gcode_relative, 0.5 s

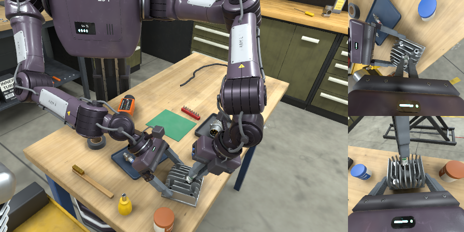R 524 248 33, 28 69 -67, 93 -38 0, 99. L 547 303 75, -16 -39 -91, 8 91 -41, 11. Base. Camera 968 176 588, -79 10 -60, 8 99 7

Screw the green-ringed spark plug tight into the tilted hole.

T1 G91 G1 X0.0 Y0.0 Z0.0 A0.0 B0.0 C0.0 S88.9
T2 G91 G1 X0.1 Y-0.2 Z-0.1 A1.6 B-23.5 C-53.5 S0.0
